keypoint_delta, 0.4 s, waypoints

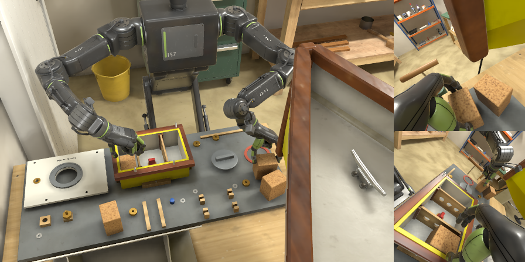R -223 944 857, 0 100 0, 97 0 25, 59, tips 15 10 125, 24 83 125, 6 83 125, -10 41 66, -21 39 59. L 247 992 875, 4 96 -28, -99 0 -15, 65, tips 15 -7 125, 24 -87 126, 7 -87 125, -10 -41 58, -22 -41 53. Base. Camera 1095, 1 70 71, 100 -1 0

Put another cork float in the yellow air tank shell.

R500500500495500500504500502t500500500i500500500m500500500l501500499 L453441517495500524465500477t501479499i499510500m500510498r500497498l500499498 B500500500
